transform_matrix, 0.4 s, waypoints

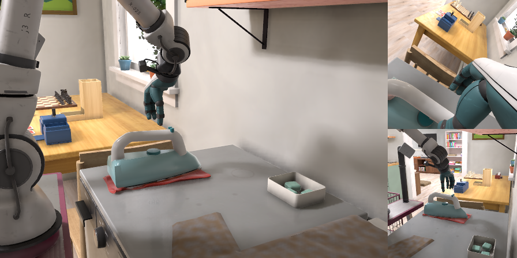R 632 142 1031, 0 0 -100, -8 100 0, 58, tips 15 10 124, 21 83 125, 4 83 126, -12 83 121. Camera 358 -849 1288, 35 89 -27, 93 -37 1
matrix: -0.997 -0.076 0.003 0.632 -0.076 0.997 -0.002 0.142 -0.003 -0.002 -1.000 1.031; gripper: 0.058; thumb: 0.015 0.010 0.124; index: 0.021 0.083 0.125; middle: 0.004 0.083 0.126; ring: -0.012 0.083 0.121

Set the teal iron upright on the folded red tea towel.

matrix: -0.997 -0.076 0.001 0.714 -0.076 0.997 -0.002 0.173 -0.001 -0.002 -1.000 1.053; gripper: 0.057; thumb: 0.015 0.011 0.124; ring: -0.012 0.084 0.121
